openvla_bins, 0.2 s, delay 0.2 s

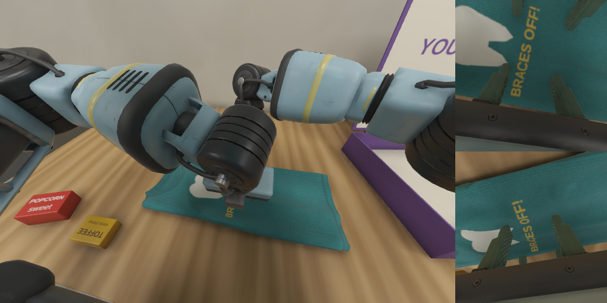R 42 42 411, -7 92 38, 98 14 -15, 56. L 25 96 350, 7 48 87, 98 13 -15, 56. Base. Head 12 42. Camera 361, 0 -74 -67

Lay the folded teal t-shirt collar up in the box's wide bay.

128 132 131 128 128 128 129 128 132 131 130 128 128 130 128 128 128 128 128
